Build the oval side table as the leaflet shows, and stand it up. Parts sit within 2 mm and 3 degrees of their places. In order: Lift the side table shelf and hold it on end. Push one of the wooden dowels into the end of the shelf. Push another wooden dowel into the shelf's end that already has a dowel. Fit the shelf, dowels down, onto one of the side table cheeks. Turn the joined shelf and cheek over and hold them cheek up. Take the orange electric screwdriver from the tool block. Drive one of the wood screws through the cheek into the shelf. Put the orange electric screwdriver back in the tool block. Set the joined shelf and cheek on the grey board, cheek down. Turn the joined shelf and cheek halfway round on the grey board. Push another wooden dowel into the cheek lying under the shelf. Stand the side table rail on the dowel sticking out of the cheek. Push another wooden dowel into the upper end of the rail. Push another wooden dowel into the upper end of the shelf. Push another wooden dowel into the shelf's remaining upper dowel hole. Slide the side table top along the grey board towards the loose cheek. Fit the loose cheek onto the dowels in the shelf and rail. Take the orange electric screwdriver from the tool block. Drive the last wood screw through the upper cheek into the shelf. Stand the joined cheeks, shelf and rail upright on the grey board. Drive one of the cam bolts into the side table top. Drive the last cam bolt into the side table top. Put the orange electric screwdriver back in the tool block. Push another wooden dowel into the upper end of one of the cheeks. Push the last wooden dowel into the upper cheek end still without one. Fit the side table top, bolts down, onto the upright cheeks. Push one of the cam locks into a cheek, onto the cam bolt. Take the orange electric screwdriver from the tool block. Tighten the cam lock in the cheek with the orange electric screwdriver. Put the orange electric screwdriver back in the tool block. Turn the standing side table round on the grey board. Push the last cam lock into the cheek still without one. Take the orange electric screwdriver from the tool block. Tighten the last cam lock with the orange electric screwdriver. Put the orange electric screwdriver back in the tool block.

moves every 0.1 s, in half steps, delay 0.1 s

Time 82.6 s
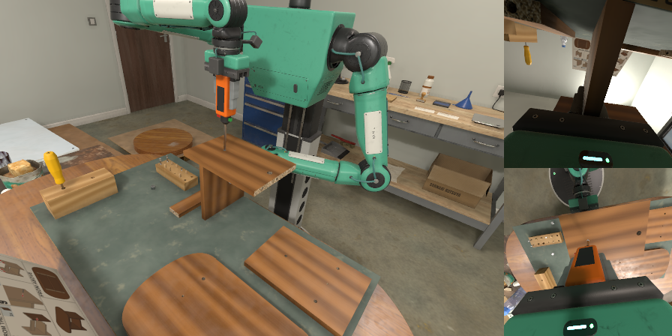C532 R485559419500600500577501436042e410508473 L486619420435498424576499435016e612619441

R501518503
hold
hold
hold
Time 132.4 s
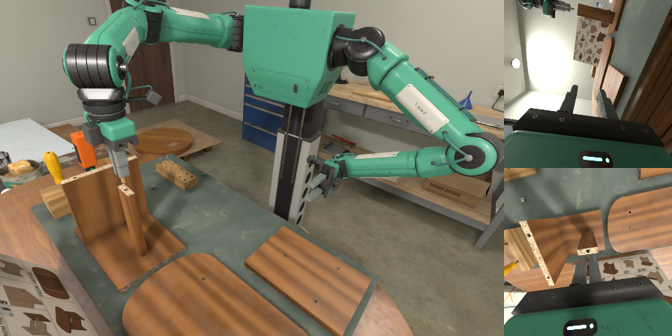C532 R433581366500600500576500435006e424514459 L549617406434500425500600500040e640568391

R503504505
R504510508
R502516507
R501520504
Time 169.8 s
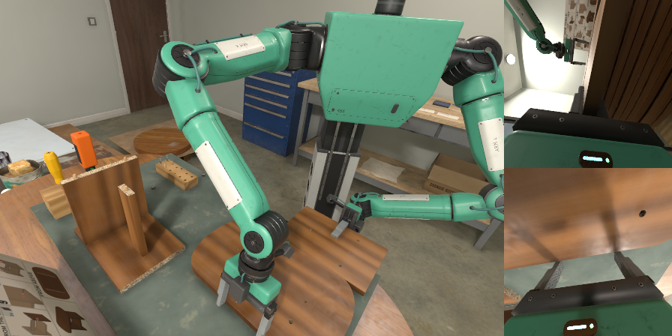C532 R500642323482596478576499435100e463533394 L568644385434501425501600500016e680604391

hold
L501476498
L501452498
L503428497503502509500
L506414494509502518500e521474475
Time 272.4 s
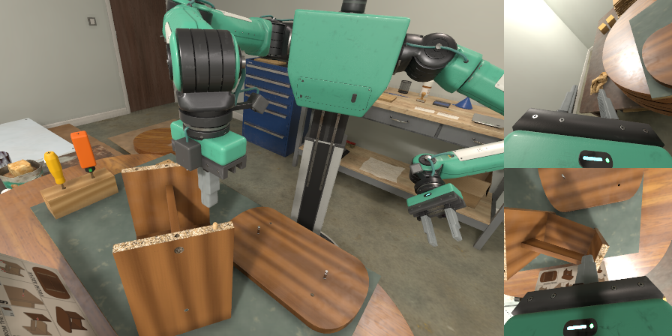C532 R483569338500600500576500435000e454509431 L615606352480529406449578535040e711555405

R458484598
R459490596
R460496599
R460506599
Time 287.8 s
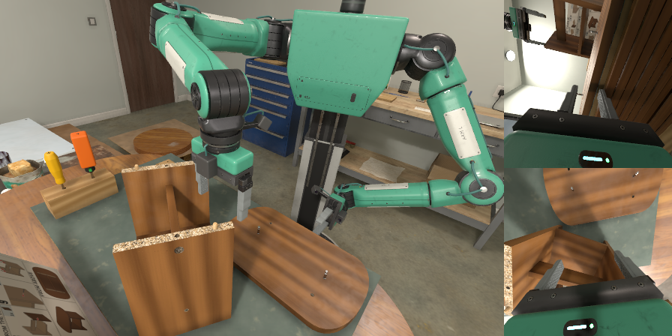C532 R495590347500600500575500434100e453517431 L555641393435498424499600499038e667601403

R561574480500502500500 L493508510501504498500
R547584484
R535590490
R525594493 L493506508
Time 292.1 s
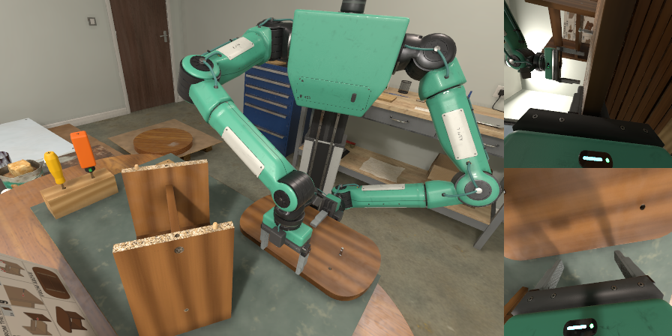C532 R524633361500600500575500434100e463538424 L554643394435501424501600501018e666601404

R440420542
R435424546e434448548
R432424548e437448551
R432428548e443450555
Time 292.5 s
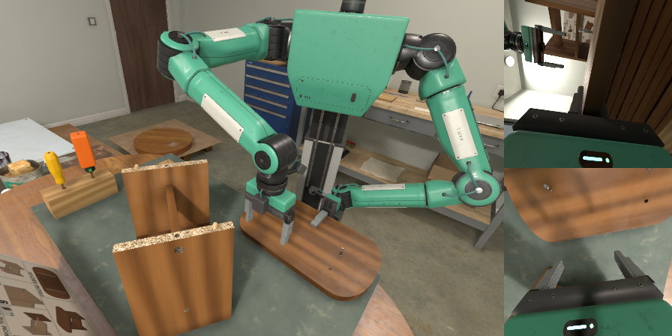C532 R511615369501600500575499434100e448526435 L554643394435501424501600501018e666601404

R432430548e443460561 L502492501
R432430548e445462566 L502472501499502504500
R432434550 L501450496501500504500
R439444546 L506428481508498513500
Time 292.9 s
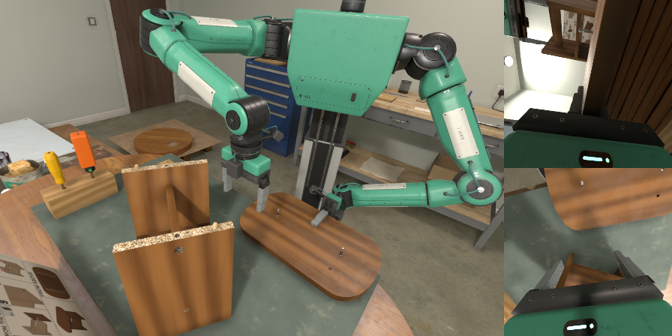C532 R495600379501600500575499434100e436517450 L554640394434503425501600503018e668599402

R451454537500498500474 L512410464516498522500
R462466528 L515404452524498524500e536448465
R472474523502500501460 L517406447528498524500
R477478520502502501461 L518412445533498523500
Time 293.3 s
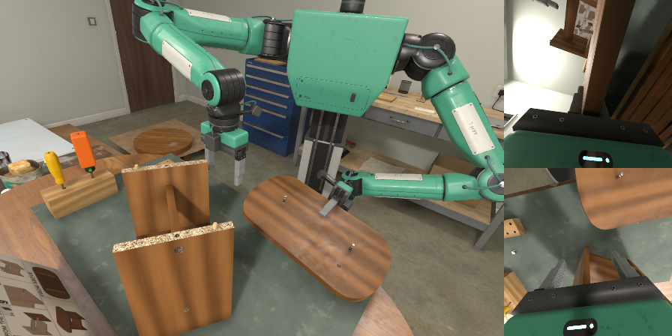C532 R485591386501600500576499435066e430513460 L556622385435509425488597522018e677588396

R480480517499500502460 L518418445534498519500
R480482517499500502462 L516424449536500518500
R477480520500500500500 L515428452537500516500
R469472526 L515432452538500514500
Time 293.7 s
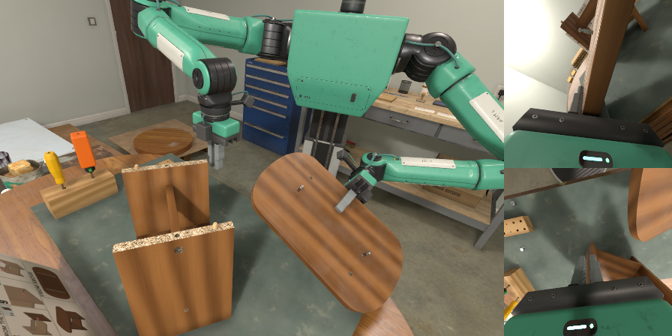C532 R480587389500600500575500434000e427512466 L560606373433526430477582552018e686573390

R458462533 L515434452537498516500
R442452542e481480559 L515438454537496516500
R432442548 L516444457538494514500
R429436553 L515446459538490514500
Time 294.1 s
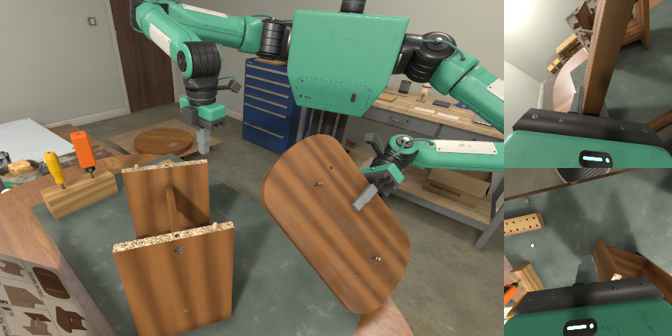C532 R469578396500600500576500434000e422508480 L563594363431543441469557576018e693557386

R429436553 L515450461537486516500
R430434549 L512456462537484516500
R432434548 L512460464535482515500
R432436548 L507458466534480517500
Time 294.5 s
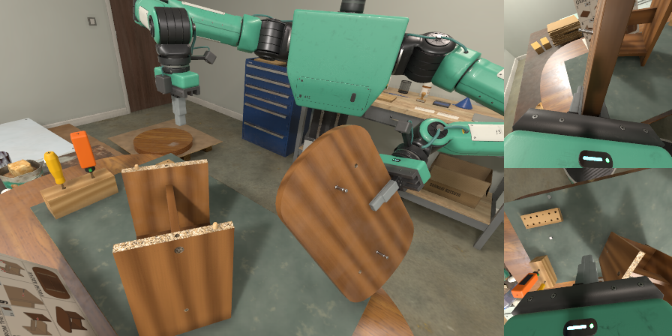C532 R453564407501600500576499434000e419508497 L566585354433555450456525586018e696547385

R437438545e498492554 L500454473533478521500
R452452537 L492448481531478527500
R469466526 L486446485528478530500
R485482514 L478442489525478533500
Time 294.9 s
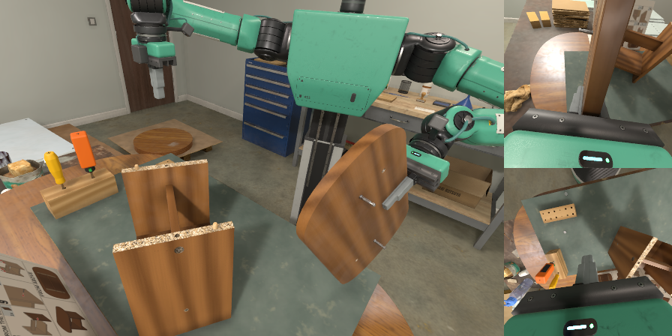C532 R441552416501600500575499434000e419507507 L565576348432558455440492580018e694544383

L472440495523478534500
R501498503 L464442501520480536500
L457442503519482538500
L453446504521484540500e465528485
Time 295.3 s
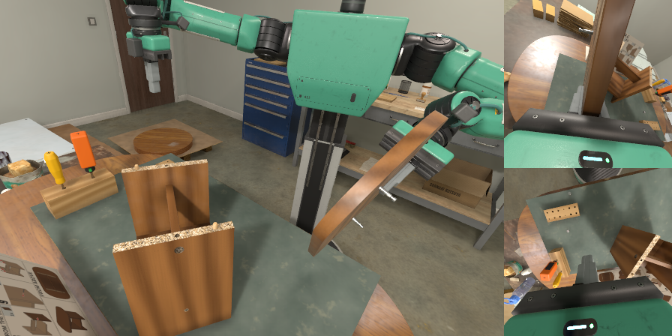C532 R439551416500600500575500434000e419507507 L556563347426548453434458562018e689548380

L446452506523486541500e459534483
L439458506523490541500
L433462506522494543500
L429468507520496542500
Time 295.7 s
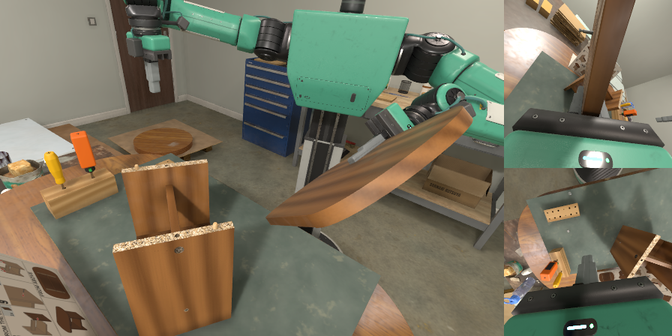C532 R439551416500600500575500434000e419507507 L545556347419535453443432547018e678558377

L424474507520500542500
L419476510522502543500
L415480509523502541500
L407486510522502536500
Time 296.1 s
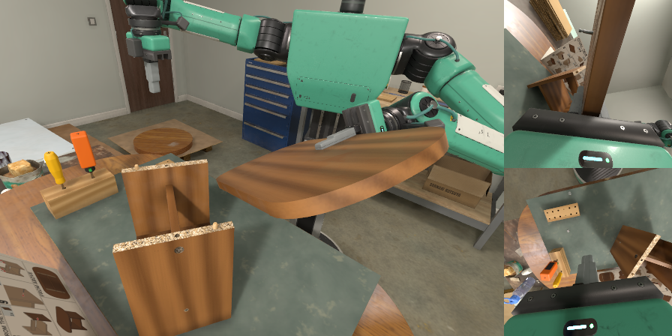C532 R439551416500600500575500434000e419507507 L524551347411515457470409529018e661574377

L398492510519504531500
L396498511517508526500
L398504511517508520500
L400506510516508516500
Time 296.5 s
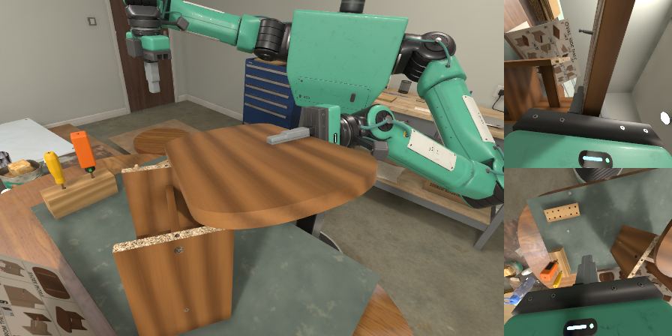C532 R439551416500600500575500434000e419507507 L501552348408506462488402514018e638584379

L400506512514510515500e400520518
L407508510512508516500e407516521
L415512511512506514500e418510520
L440520510507506511500
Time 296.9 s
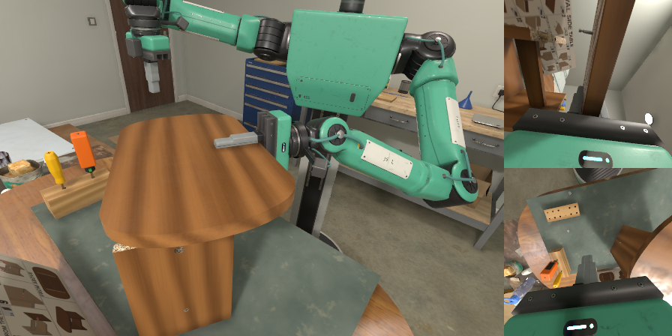C532 R439551416500600500575500434000e419507507 L479556348406503467496400502018e618587382

L468528509503504509500
L490530505500502506500
L501526504
L505512504
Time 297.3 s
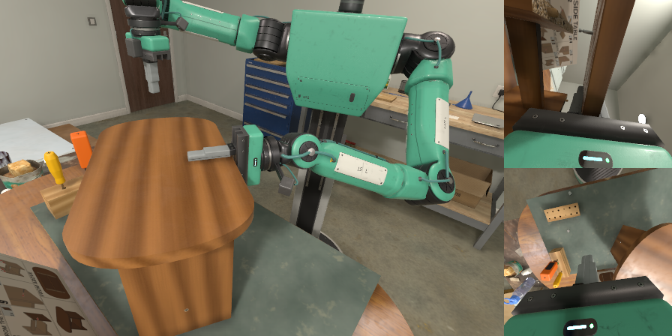C532 R439551416500600500575500434000e419507507 L474563349405502470498400499018e615589384

hold
hold
hold
hold
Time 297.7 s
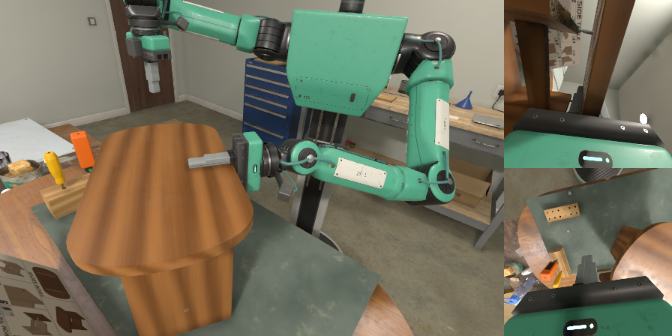C532 R439551416500600500575500434000e419507507 L474565349405502470498400500018e615589385

hold
R506496502 L506490502
R508494502 L510488503
R508494502
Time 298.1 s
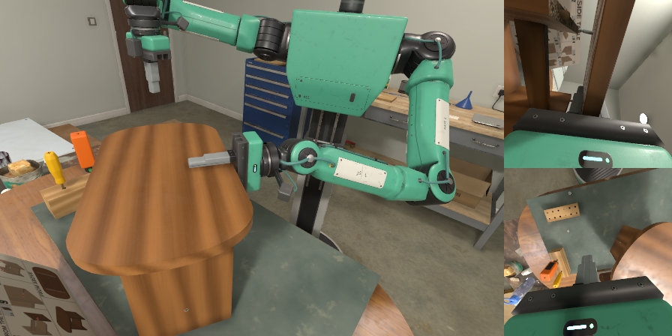C532 R439551416501600500575500434000e419507507 L475565349405502470498400500018e615589385

hold
hold
L506498500498496508500
L509502497499492510500
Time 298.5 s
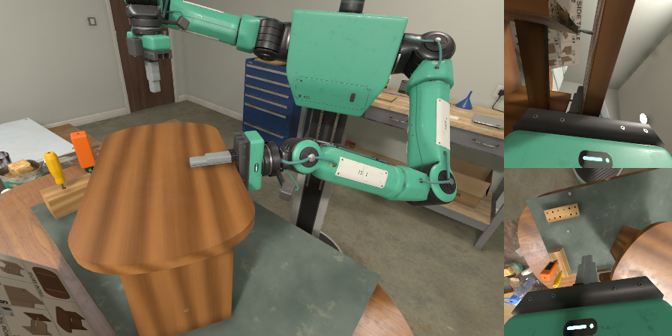C532 R439551416500600500575500434000e419507507 L475565349405501468499400500018e615591386

L506502500
R505496504 L505494504498500508500
hold
hold
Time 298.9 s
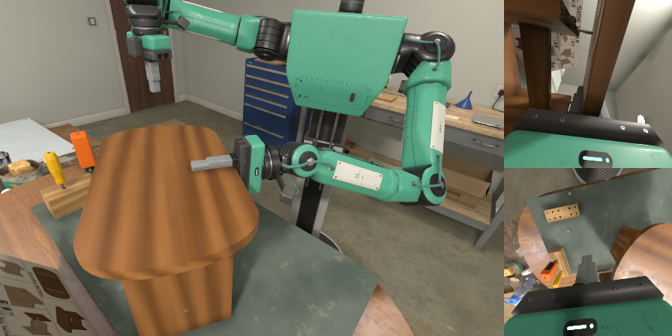C532 R439551416500600500575500434000e419507507 L476567348406499466501400500018e614594389

L504490501498500508500
hold
hold
hold
